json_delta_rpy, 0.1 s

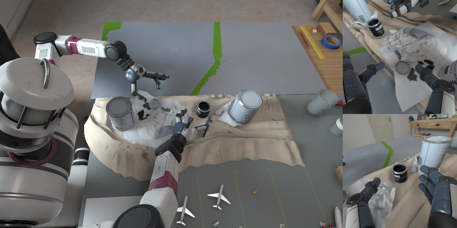R 731 219 97, 54 79 -29, 83 -56 0, 88, tips 0 -54 145, 23 53 147, 0 52 147, -23 52 147. L 547 366 79, 61 -50 -62, -73 -66 -18, 66, tips 0 43 141, 23 -102 129, 0 -41 143, -23 -99 132. Camera 577 -227 841, 6 53 -85, 100 -6 4

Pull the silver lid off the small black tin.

{"left": {"position": {"x": -4.0, "y": 5.2, "z": 9.1}, "grip": 0.52}}
